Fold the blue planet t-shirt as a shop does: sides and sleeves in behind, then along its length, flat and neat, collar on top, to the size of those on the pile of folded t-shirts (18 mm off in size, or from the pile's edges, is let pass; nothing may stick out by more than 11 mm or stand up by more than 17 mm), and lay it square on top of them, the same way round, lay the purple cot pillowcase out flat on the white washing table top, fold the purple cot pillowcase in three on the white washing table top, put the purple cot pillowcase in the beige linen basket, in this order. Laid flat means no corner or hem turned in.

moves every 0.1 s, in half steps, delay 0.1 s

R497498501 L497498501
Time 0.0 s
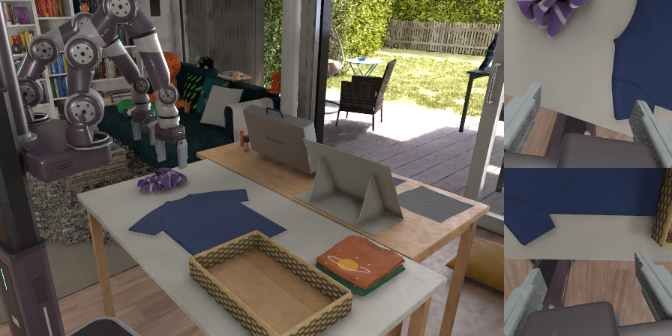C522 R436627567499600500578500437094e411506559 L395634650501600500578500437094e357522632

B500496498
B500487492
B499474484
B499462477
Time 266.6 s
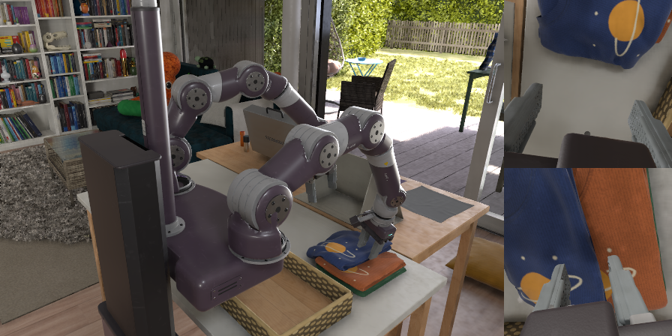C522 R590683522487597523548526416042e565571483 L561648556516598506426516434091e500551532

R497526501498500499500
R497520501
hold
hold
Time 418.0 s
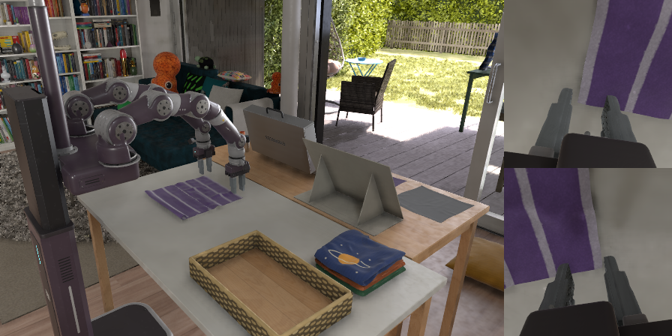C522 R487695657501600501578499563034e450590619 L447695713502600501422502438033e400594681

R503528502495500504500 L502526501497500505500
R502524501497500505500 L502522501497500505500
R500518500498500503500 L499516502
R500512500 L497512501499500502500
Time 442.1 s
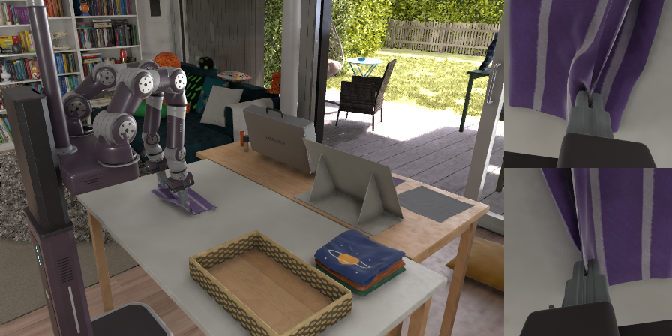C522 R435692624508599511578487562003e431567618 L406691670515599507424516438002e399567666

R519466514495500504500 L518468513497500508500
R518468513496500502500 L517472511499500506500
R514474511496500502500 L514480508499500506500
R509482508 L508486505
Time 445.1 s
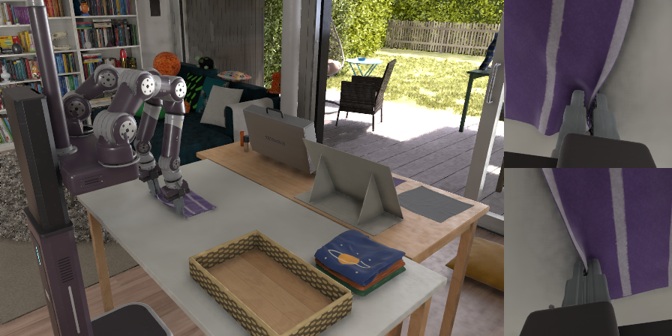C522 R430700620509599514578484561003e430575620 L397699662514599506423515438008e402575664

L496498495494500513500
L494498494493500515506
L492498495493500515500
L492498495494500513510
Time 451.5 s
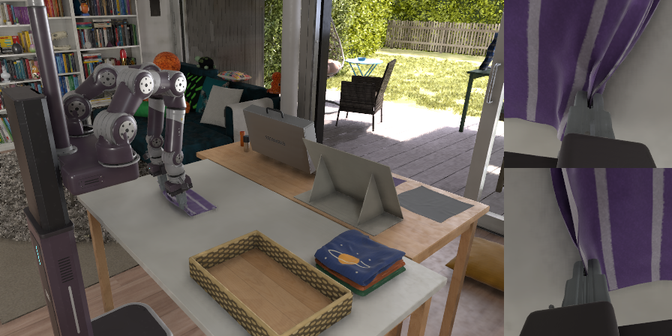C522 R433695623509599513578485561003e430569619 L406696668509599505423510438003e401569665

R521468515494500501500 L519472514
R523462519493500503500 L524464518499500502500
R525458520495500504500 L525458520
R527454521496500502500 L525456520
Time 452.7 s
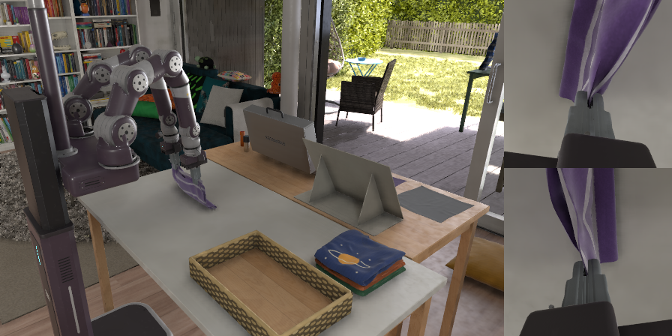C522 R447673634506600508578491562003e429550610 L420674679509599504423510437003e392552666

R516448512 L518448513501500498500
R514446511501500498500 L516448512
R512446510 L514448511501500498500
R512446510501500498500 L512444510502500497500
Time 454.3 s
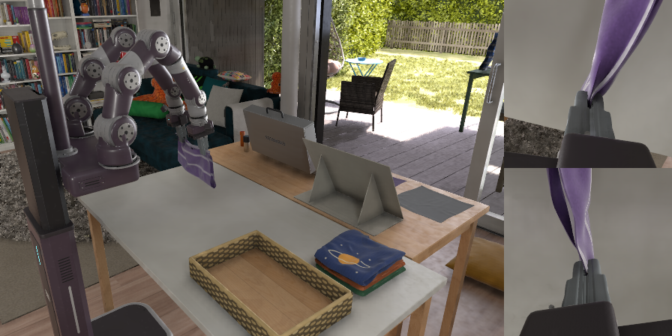C522 R455645640509599510578487562003e422534599 L427646685513599507423514438003e380536661

hold
hold
hold
hold
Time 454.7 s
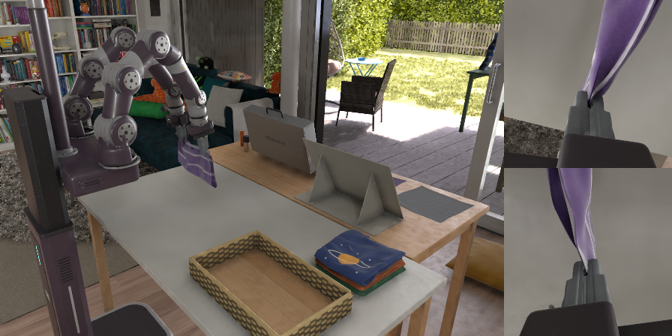C522 R455645640509599510578487562003e422535599 L427646685513599507423514438003e380536661

hold
hold
hold
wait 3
B500499500
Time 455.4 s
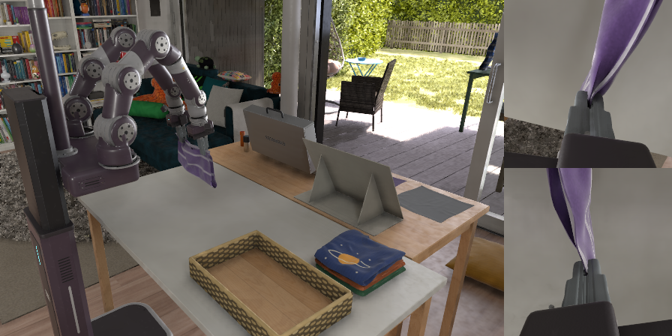C522 R455645640509599510578487562003e422535599 L427646685513599507423514438003e380536661

B499495500
B498488500
L500498496 B497481500
R503498492502500501500 B496475500
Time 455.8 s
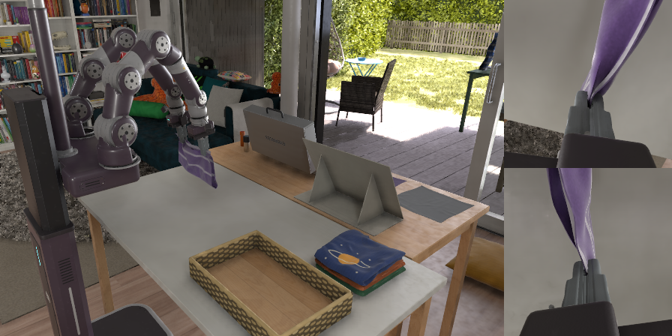C522 R456645638509599510578487562003e423535597 L429646683513599506423514438003e381536659

B494469500
B493464501
B493458501
B492453500
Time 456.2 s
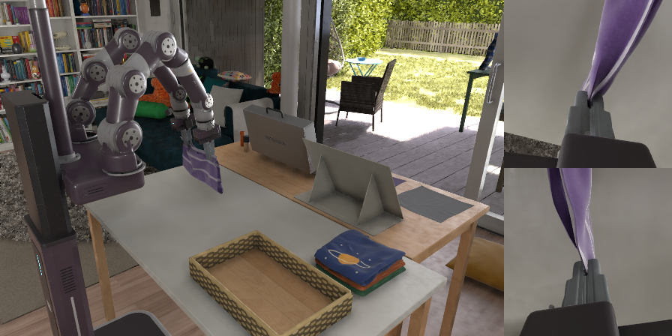C522 R463645624509599510578487562003e430534585 L436646669513599507423514438003e388536647

B491448500
R500500496 B490444501
B489440501
B489437500
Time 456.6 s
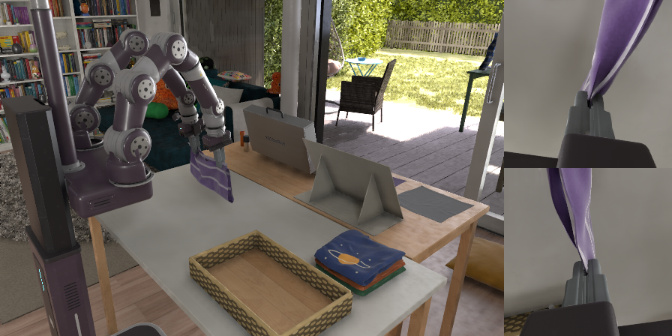C522 R475645603509599510577487562003e441535565 L448646648513599507423514438003e399536627

B489434500
B488432501
B488431501
B488430500
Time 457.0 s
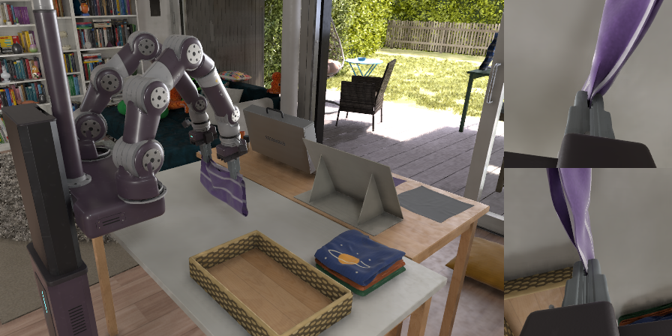C522 R490645577509599510577487562003e455535540 L462646622513599507423514437003e413536601

B487429500
B487430501
B488431501
B488432500
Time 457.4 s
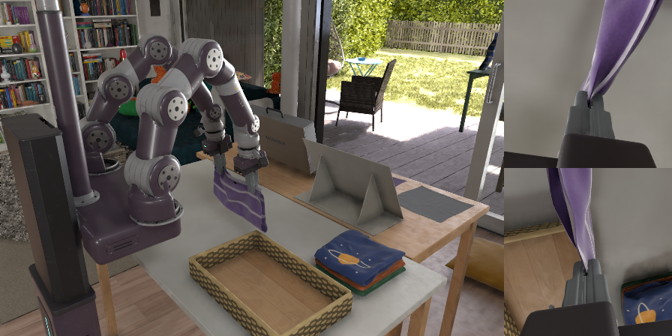C522 R505645549509599511577487562003e471535512 L477646594513599507423514437003e429536574

B489435500
B489438501
B490441501
B490445501
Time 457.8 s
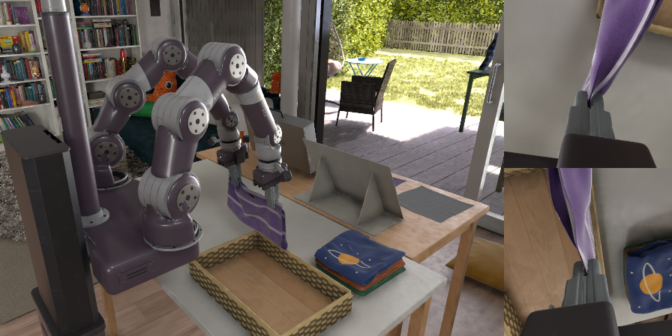C522 R520645524508599511577487562003e485535487 L492646569513599507423514437003e443536548

B491449500
B492454500
B493459500
B494465500
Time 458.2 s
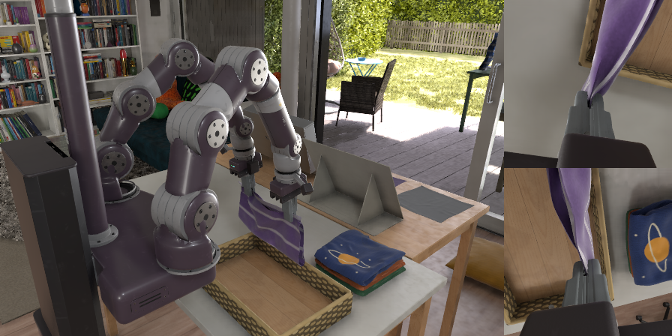C522 R530645505508599511577487562003e497535466 L503646550513599507424514437003e455536528

B495471501
B496477501
B497483500
B498489500
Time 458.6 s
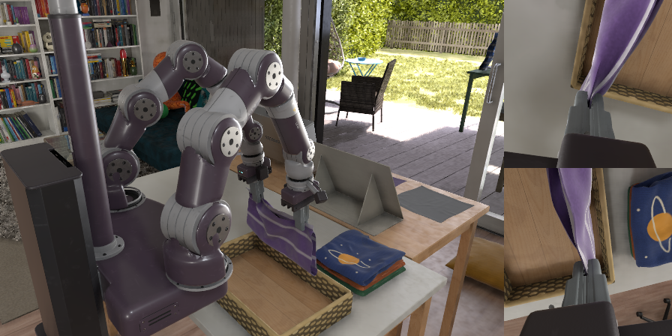C522 R536645495508599511577487562003e503535455 L509646539513599507424514437003e461536516

hold
hold
hold
hold
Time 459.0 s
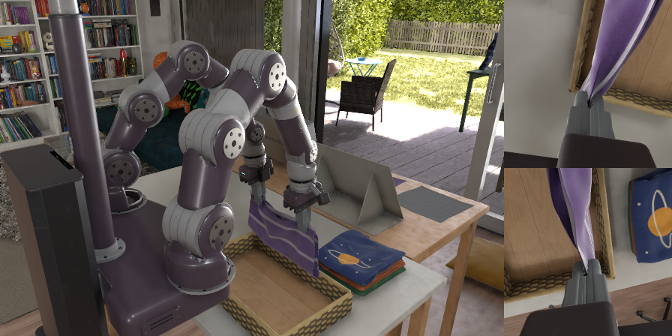C522 R537645493509599511577487562003e505535452 L509646538513599507424514437003e463536514

hold
hold
R505506496 L503506495
R511514497 L507514493
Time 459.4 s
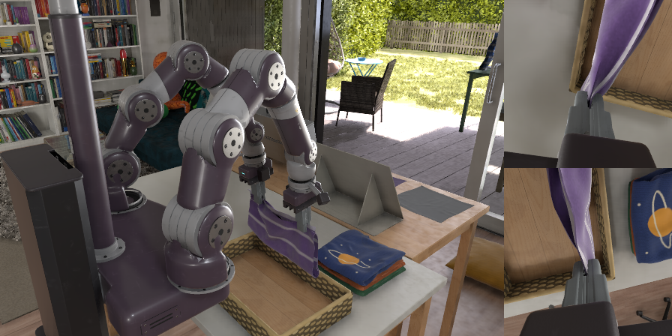C522 R537645493509599511577487562003e505535452 L509646538513599507424514437003e462536514

R518522497 L511522490
R523530493 L513530487
R522536490 L514536485498502499500
R518540490 L511540486
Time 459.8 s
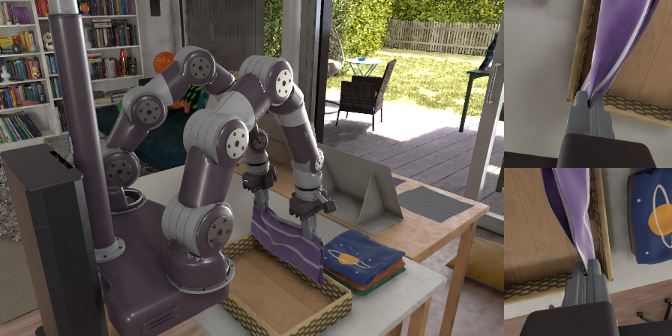C522 R542651492508599510577487562003e509538454 L512652536512599506424514437003e466539514

R513544491 L507542488
R507546493500500496500 L504544490
R504546490 L497546489501500498500
R499546487502500497500 L492546486502500497500
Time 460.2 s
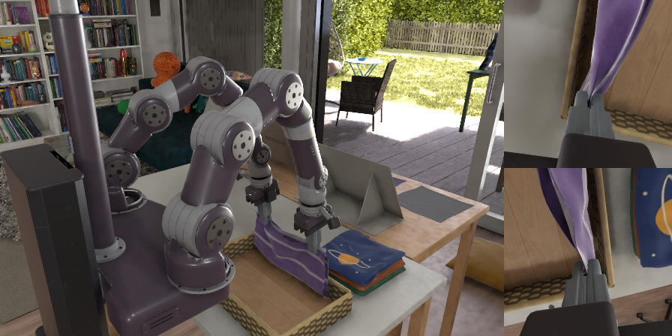C522 R545663490510599510577486563003e515546458 L514664533513599506423514437003e474548515

R492544486 L487542483
R488540485 L484538480499500497500
R480538483503500499500 L478536479499500497500
R472536480 L473534479
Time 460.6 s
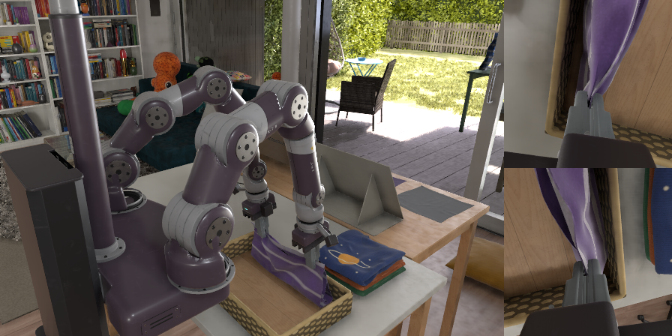C522 R542673487510599512577484562003e518552461 L511673529515599506423515438003e477553515

R469532478501500498500 L470532476501500498500
R468532475501500498500 L467530477
R467532474 L467530474499500497500
R467532474503500499500 L468532475
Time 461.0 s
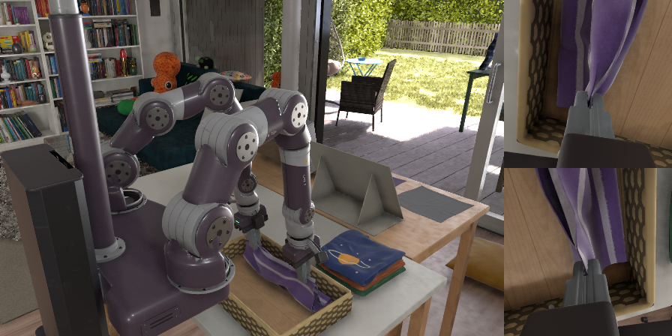C522 R537680483511599512577483562003e518555462 L505680525516599506424516438003e478556515

R470534476 L470534476501500498500
R470534476503500499500 L472534478502500497500
R470534476504500498500 L470532476500500496500
R472532478 L470530476
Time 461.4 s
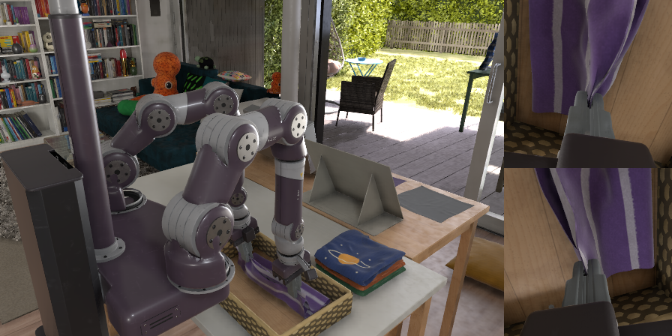C522 R530688478512598514577482562003e518561463 L499687520518598507424518438003e481562513

R473526479501500498500 L473526479499500497500
R478522479 L476522482
R478522482501500498500 L476520482502500497500
R474520481504500498500 L477520481500502496500
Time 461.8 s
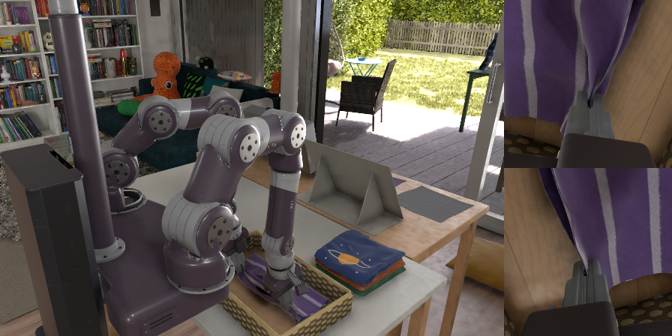C522 R525694473513598515576480561003e518567465 L494693515519598507424519437003e483568512

R474518481 L475518480
R477514483503500499500 L477512483
R486508489 L483508489501500498500
R493504493
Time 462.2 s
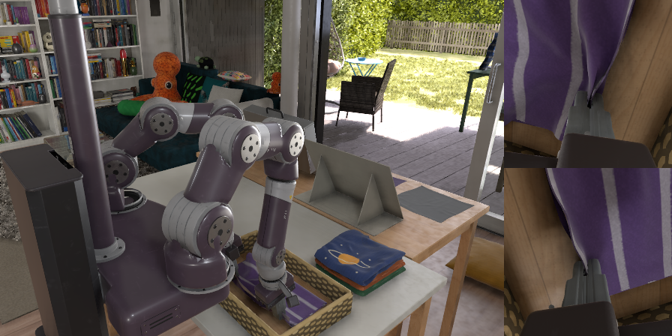C522 R520698470514597517576478561003e517573466 L489697512521598506424521438003e484572511

R497500498 L497500498
hold
hold
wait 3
R497498498498500499510 L497498498501498503510
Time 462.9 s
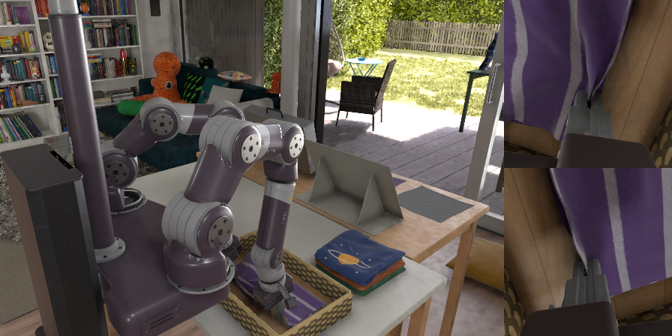C522 R520698469514597517576478561003e517573466 L489698511522597507424521438003e484573510

R495498497496500500509 L496500495503498507508
R495500497494500501500 L494500494503500507500
R495500497494500501505 L493498496503500507506
R495498497494500501500 L495498497505500508500
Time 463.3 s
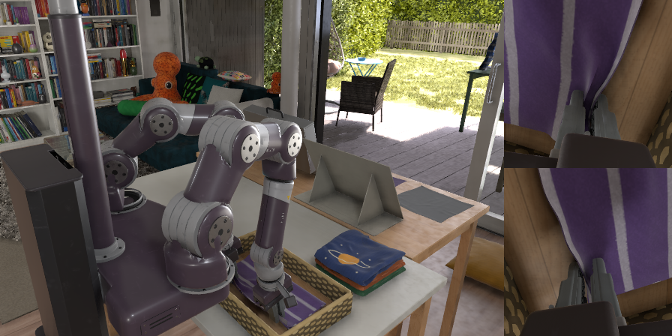C522 R519698469514598514576481561013e516573467 L488698511517598509424518438013e485573507

R493498496494500501500 L495500497506500506500
L497500498502500504500
R498500499498500499500
L498498499
